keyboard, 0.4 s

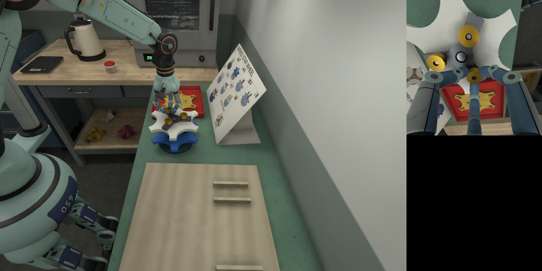R -118 485 647, 0 100 -1, -83 0 56, 22, tips 0 -19 146, 17 9 146, -16 10 146. Base. Camera 631, 2 70 72, 100 -3 0

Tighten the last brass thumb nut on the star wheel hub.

> e48 x15 thumb 0 2 -1 index -2 -2 -2 middle 3 -1 -2
